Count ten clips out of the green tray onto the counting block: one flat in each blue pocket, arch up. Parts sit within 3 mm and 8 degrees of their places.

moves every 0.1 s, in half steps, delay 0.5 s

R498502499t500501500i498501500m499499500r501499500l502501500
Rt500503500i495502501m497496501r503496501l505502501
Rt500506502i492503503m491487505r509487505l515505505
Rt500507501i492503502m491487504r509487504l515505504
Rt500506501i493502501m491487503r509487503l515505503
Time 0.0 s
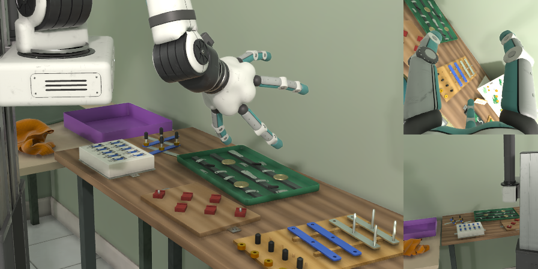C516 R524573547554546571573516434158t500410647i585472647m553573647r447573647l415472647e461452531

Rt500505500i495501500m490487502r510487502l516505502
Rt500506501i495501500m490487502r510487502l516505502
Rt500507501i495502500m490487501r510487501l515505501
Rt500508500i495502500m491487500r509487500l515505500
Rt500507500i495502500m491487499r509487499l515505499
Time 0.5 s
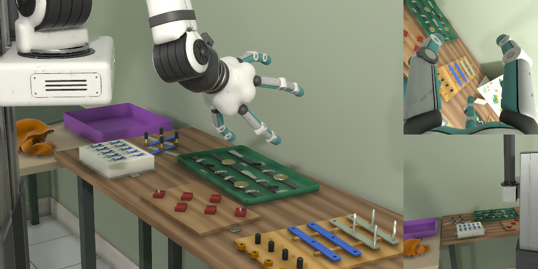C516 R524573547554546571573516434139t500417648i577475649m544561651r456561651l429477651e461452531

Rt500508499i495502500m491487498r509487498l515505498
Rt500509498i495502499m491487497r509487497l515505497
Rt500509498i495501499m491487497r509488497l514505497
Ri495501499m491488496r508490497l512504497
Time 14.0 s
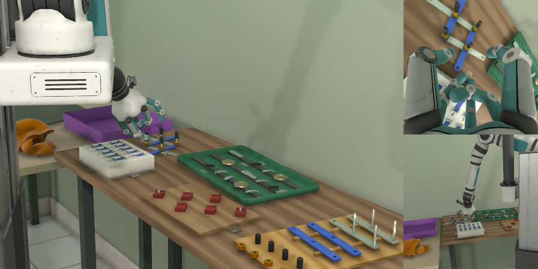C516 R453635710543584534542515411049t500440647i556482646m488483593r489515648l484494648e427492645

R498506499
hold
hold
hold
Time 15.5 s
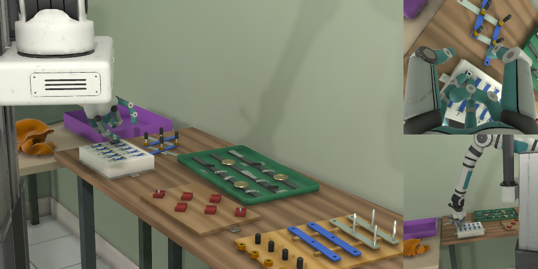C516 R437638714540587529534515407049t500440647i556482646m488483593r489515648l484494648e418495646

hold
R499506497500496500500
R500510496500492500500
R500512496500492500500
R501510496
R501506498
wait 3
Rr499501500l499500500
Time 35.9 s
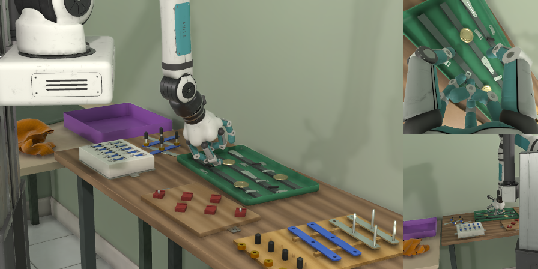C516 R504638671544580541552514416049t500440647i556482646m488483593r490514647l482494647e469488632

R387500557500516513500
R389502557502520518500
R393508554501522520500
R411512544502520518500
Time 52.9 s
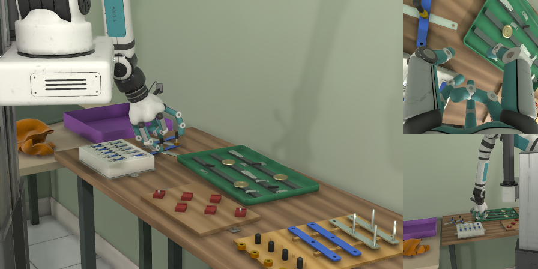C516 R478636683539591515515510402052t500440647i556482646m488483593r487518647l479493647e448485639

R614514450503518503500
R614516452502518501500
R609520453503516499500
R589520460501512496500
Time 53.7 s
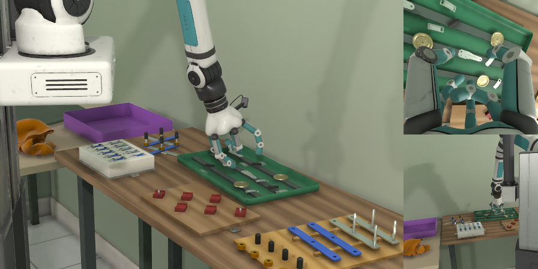C516 R528641663536593505486511402052t500440647i556482646m488483593r487518647l479493647e481492626

R499502497
hold
hold
hold
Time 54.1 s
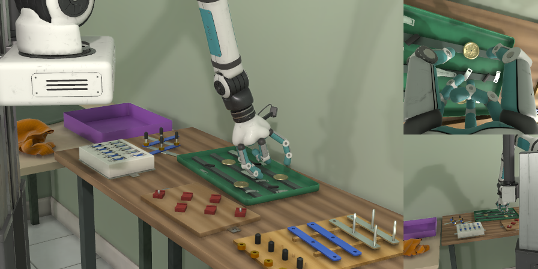C516 R541645658537593504480512403052t500440647i556482646m488483594r487518647l479493647e487496623

hold
hold
R494500498
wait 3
R499506497
R499512497
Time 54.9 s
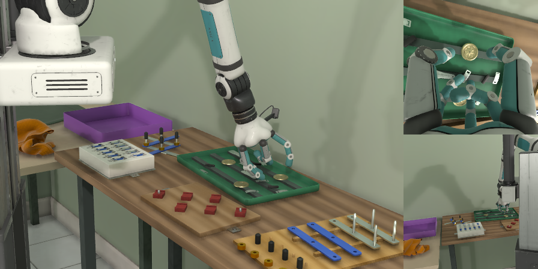C516 R541646658537593504480512403052t500440647i556482646m488483594r487518647l479493647e487496623

R499512497
R498510499
R498508499
R497506497
Rr500501500
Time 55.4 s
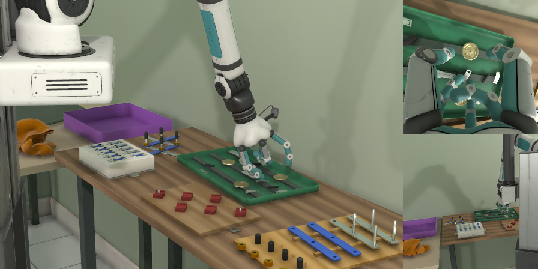C516 R540646658537593504480512403052t500440647i556482646m488483593r487518647l479493647e487497624

Rl499500500
hold
Rl497501500
Rr501499500l501502500
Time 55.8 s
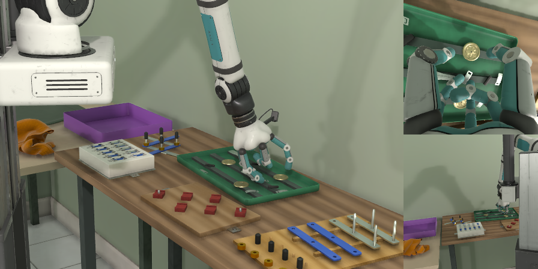C516 R541648658537593504480512403052t500440647i556482646m488483593r487517647l479493647e487498624

Rl501502500
hold
Rr501499500l501501500
Rr501499500l502500500
Rr501499500
Rr501499500
Rr501499500l502500500
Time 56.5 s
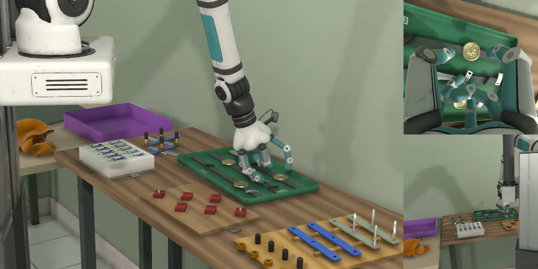C516 R540648658537593504480512403051t500440647i556482646m488483593r489516646l480494646e487498624

Rr501499500
Rr500498500
Rr500498500l501501500
Rl501501500
Rr500498500
R499500497l501502500
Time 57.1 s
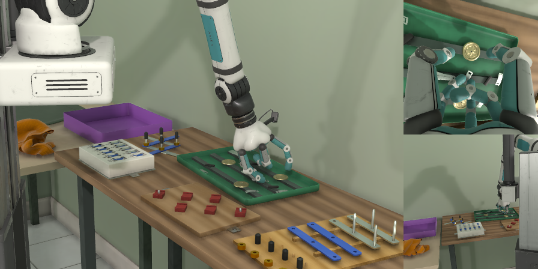C516 R540648658537593504480512403049t500440647i556482646m488483593r490515646l483494646e487498624

R499492497
R494484498r499498500
R475476506500498500500l501502500
R450472514499492502500
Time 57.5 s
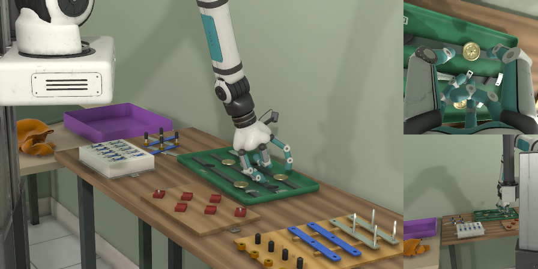C516 R540648658537593504480512403049t500440647i556482646m488483593r490514647l483494647e487498624

R421472524499488504500
R399476531497484503500
R389482534497482503500
R388486533499480504500
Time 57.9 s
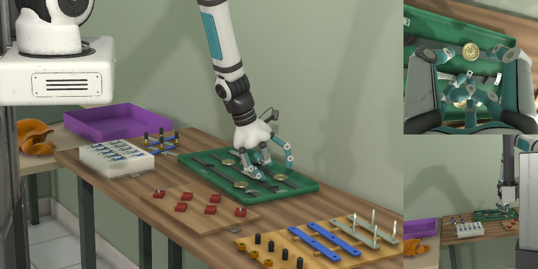C516 R540646658537593504480512403049t500440647i556482646m488483594r490514647l483494647e485495624

R388490533499480504500
R388492533499480504500
R388492533499478504500
R388492533500478504500
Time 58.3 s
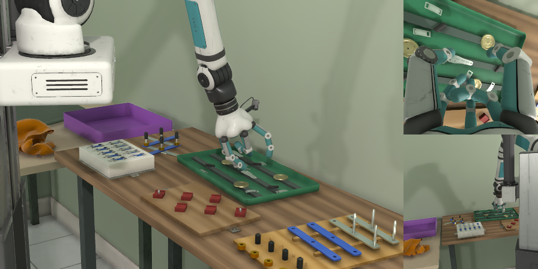C516 R522640664535593506490510401049t500440647i556482646m488483593r490514648l483494648e475488628

R389494534501478503500
R388498533501478503500
R388502533501478503500
R392504533501478503500
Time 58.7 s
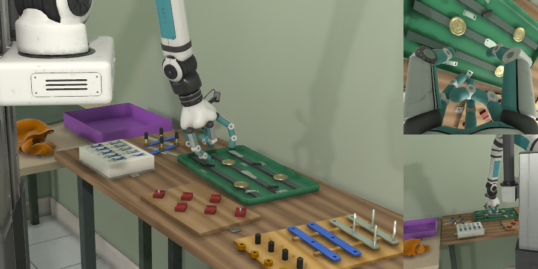C516 R499637672532594509505508400049t500440647i556482646m488483593r490514648l483494648e461483634

R411510527501482503500
R434512518501486503500
R462512510
R484512503500496500500
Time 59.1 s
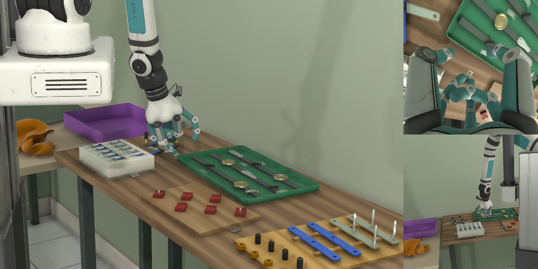C516 R475636680528595515521509403049t500440647i556482646m488483593r490514648l483494648e446482638

R496508499
hold
hold
hold
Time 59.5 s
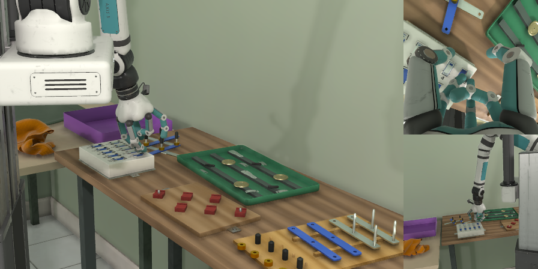C516 R457638686525595518532509406049t500440647i556482646m488483593r490514648l483494648e437483640

hold
hold
R502504494
hold
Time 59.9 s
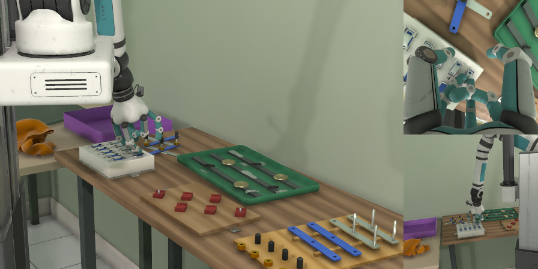C516 R456639687525595518533509406049t500440647i556482646m488483593r490514648l483494648e437484640

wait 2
R501506496502498501500
R501508496
R500510496500498500500
R499508497
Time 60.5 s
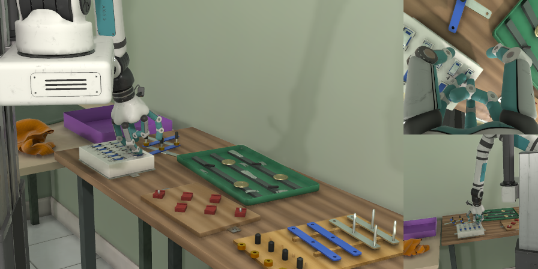C516 R457639686525595518533509406049t500440647i556482646m488483594r490514648l483494648e437484641

R500506496
hold
hold
hold
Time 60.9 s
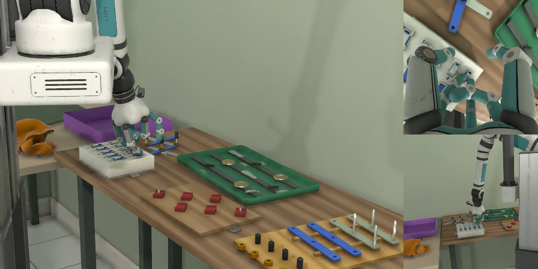C516 R457640686525595519534510407049t500440647i556482646m488483593r490514648l483494648e438485641

Rr499501500l499500500
hold
hold
Rr499501500l498499500
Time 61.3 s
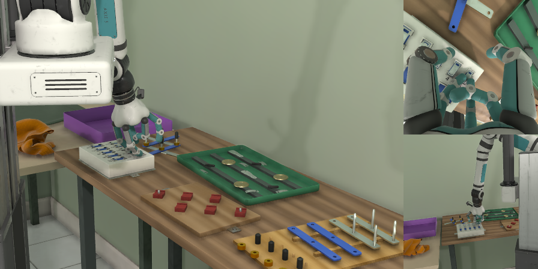C516 R457640686525595519535510407049t500440647i556482646m488483594r490514648l483494648e438485641

hold
hold
Rr499501500l499500500
Rl498500500
Rr499501500
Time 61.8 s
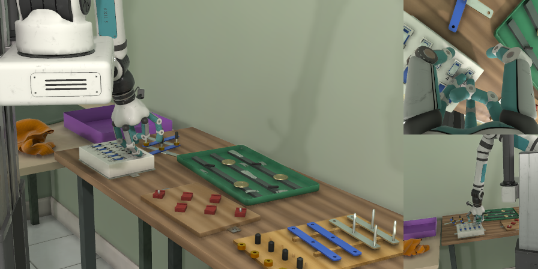C516 R457640686525595519534510407050t500440647i556482646m488483593r488516648l481494647e438485641

Rr499501500
Rr499501500
Rr499501500
Rl498499499
R499496497l497499499
R504488495l498500500
R523484483501502498500l500500501
R546484468500506496500r500501499l501500500
R571490452498512489500
R590498440497514484500
R598502436498514482500
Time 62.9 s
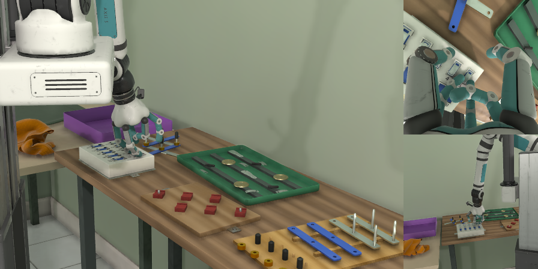C516 R457639686525595519534510407052t500440647i556482646m488483593r487517647l478493646e438484640

R598506436499514480500
R596508435499514478500
R596510435501514481500
R597510433504516484500
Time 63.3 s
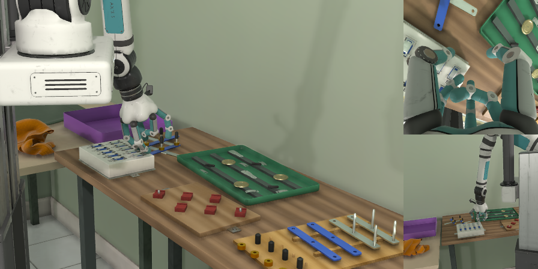C516 R468636679531594516529507405052t500440647i556482646m488483594r487518646l479493647e445481638

R597512433505516487500
R596514435508518490500
R596514437511520493500
R596516437513522499500
